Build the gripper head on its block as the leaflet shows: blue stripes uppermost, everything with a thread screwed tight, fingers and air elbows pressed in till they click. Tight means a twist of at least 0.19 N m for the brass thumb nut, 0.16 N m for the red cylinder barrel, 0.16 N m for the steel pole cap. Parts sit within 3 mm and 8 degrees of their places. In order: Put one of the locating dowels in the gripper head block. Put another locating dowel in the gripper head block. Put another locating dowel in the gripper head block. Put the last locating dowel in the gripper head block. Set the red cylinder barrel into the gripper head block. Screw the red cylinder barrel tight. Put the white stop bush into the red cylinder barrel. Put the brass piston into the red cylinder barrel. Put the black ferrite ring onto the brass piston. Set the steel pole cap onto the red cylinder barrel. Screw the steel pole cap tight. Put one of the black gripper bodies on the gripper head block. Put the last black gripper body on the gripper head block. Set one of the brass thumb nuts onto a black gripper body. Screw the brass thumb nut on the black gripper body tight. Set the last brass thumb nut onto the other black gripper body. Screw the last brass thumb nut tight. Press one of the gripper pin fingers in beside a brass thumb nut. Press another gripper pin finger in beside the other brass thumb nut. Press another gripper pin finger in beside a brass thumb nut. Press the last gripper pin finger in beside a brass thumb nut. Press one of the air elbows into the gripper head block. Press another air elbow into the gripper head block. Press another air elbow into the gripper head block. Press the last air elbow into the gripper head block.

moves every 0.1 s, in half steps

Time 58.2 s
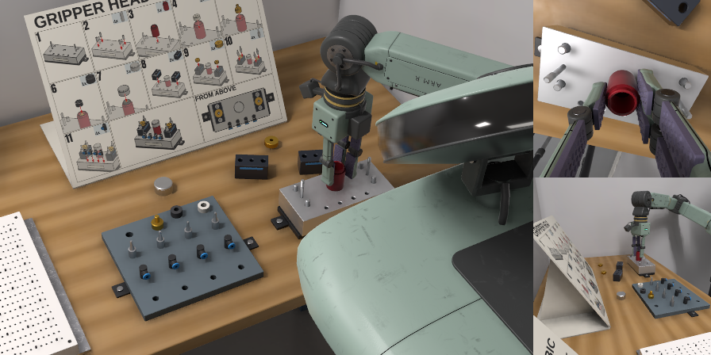C543 R536748524500600500579500562028e613692477

R498500501501608502500e500502500
R498500501500610500500e500500500
R499500503500610500500e500498500
R499500503500608500500e500500500
R499500503500610500500e501504502
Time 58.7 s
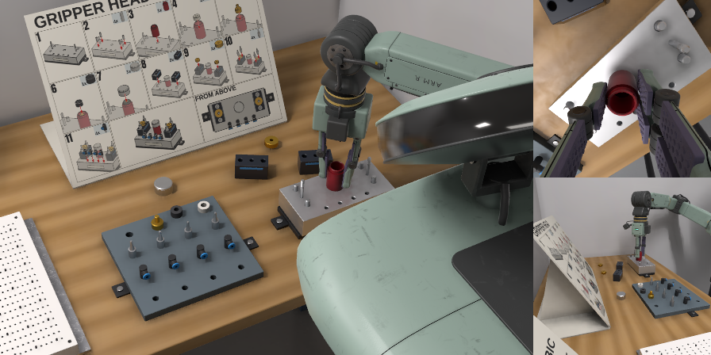C543 R536748524500600500594500465028e613692477

R499500503500608500500e501508504
R499500503500608500500
R501500502500610500500e500500500
R501500502500608500500e501498497
R501500502500608500500
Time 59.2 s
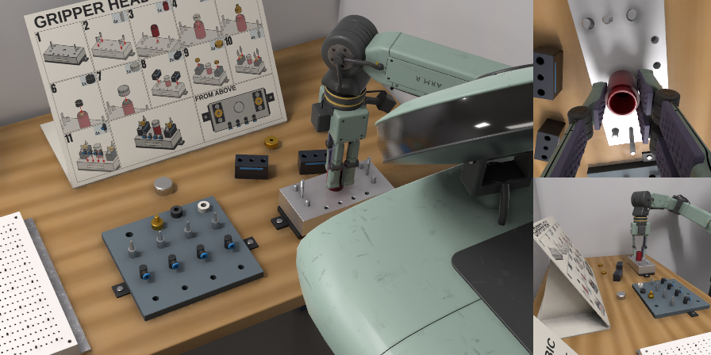C543 R536748524500600500520500402028e613691477

R501500502500584500500
R501498502500544500500
hold
hold
R501498502500500500510
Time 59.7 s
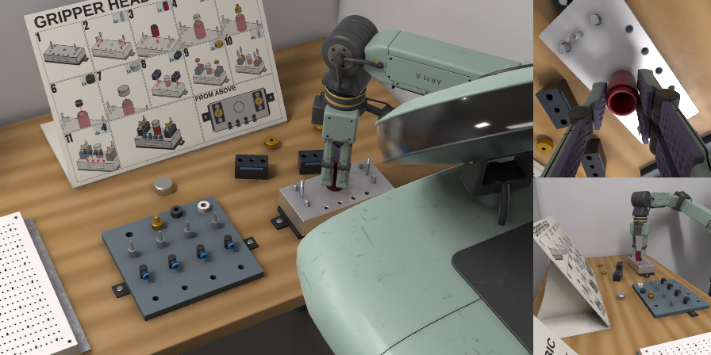C543 R536748524500600500481500402028e612687475

hold
hold
hold
R500500500500492500500
R500502500500458500500
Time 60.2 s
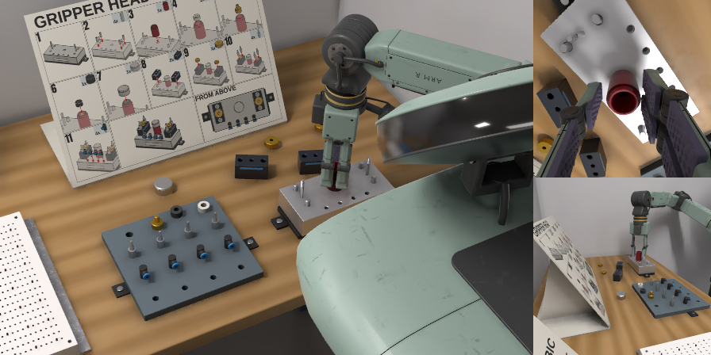C543 R536748524500600500483500401038e612687475

R500502500500420500500e507536515
R498500501500404500500
R498500501502400499500
R499500498502398499500
R499500498500400500500
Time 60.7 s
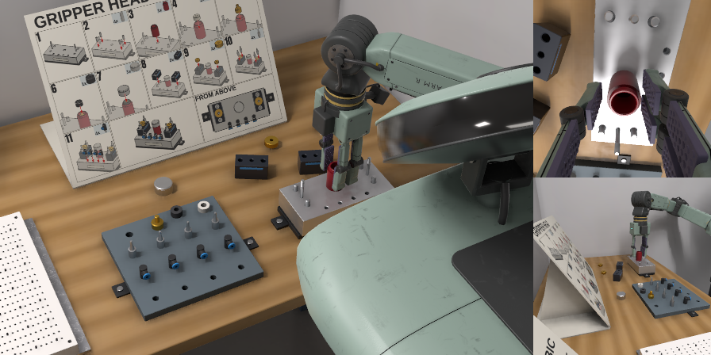C543 R536748524500600500563500422038e613696479

R499500498500398500500e500538515
R498500501500400500500
R500500500500398500500e499512504
R500500500500400500500e499494498
R500500500500400500500
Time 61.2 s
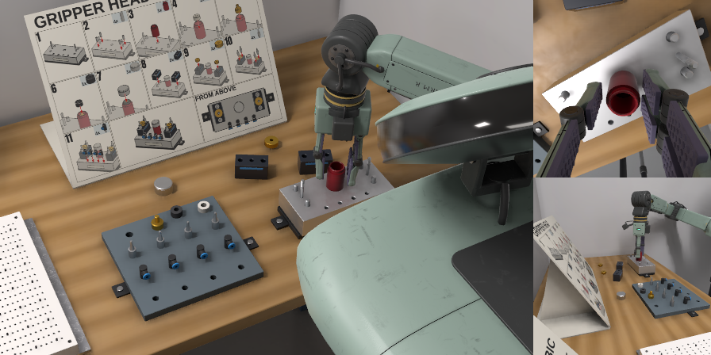C543 R536748524500600500600500506038e613701481

R499500498500400500500e501496497
R500500500500400500500
R502498499502400499500e501508502
R500500500500400500500e501494497
R500500500500398500500
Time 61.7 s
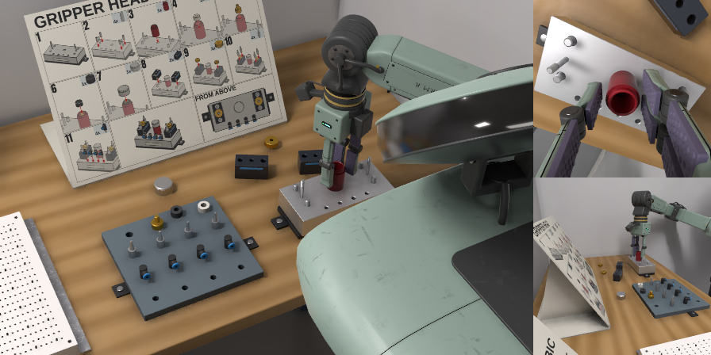C543 R536748524500600500554500584038e613702481

R500500500500402500500e502502499
R502500499500408500500e502488493
R502500499500440500500
hold
hold
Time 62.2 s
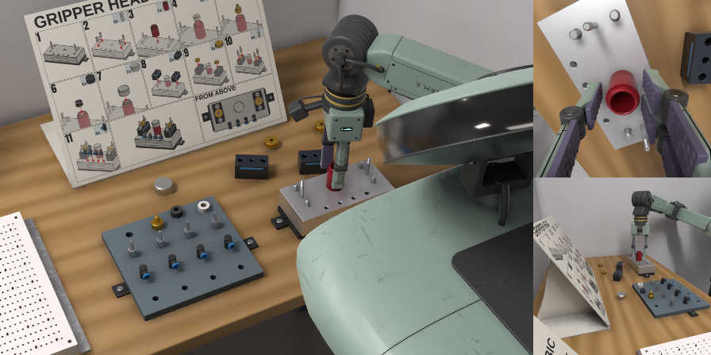C543 R536748524500600500493500600038e614701480

R500500500500500500462
hold
hold
hold
hold
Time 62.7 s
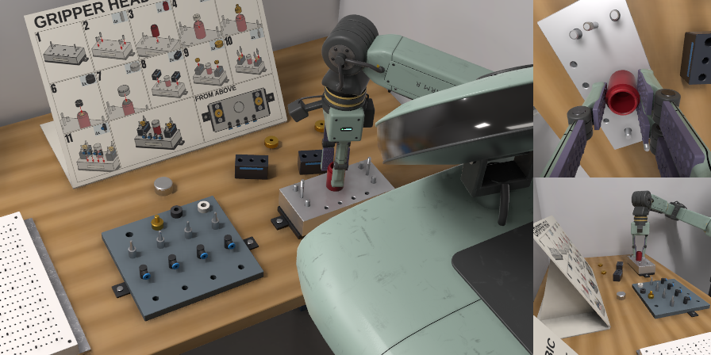C543 R536748524500600500493500600028e614701480

hold
R500500500500508500500
R500500500500542500500
R500500500500576500500
R500500500500594500500
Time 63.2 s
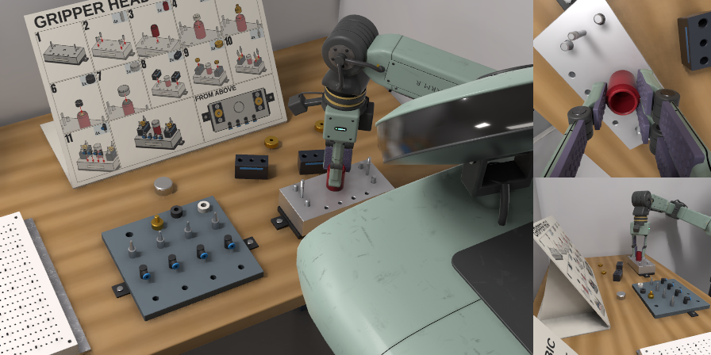C543 R536748524500600500523500597028e614698479

R500500500500596500500
R498500501500598500500
R498500501500598500500e496476493
R500500500500596500500e497494499
R500500500500596500500
